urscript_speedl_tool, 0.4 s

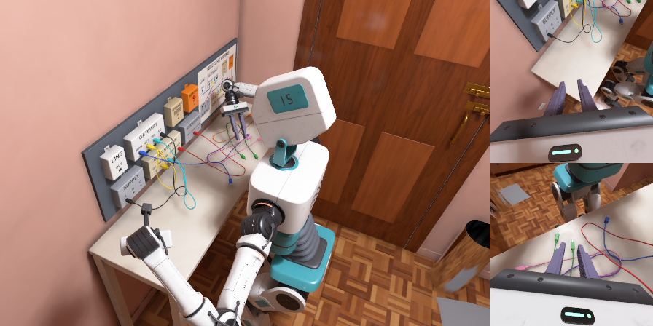R 46 1018 1357, 29 77 -57, -89 0 -46, 31. L -233 883 619, -15 81 57, 97 0 25, 31. Base. Camera 1117, 4 66 75, 100 -6 0

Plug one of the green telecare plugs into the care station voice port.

speedl(in_tool([-0.018, 0.031, 0.005, 0.23, 0.02, -0.28]), a=5) # right
rq_move(194) # right
speedl(in_tool([0.000, 0.000, 0.000, 0.00, 0.00, 0.00]), a=5) # left
rq_move(194) # left
set_base([0.000, 0.000, 0.000])
